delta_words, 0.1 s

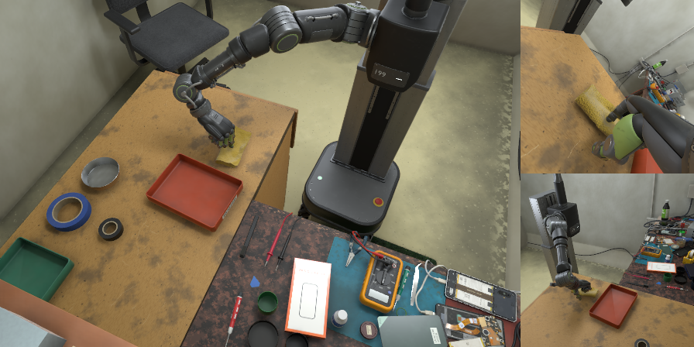R -122 902 728, -10 99 -11, 94 6 -33, 29, tips 16 20 113, 17 80 113, 6 50 71, -12 46 64, -26 44 58. Camera 924, 0 83 56, 100 0 0

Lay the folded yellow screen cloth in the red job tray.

R right 5 down 2 near 4 tipaway 1 tipright 1t500501500i500500500m500500500r500500500l500500500
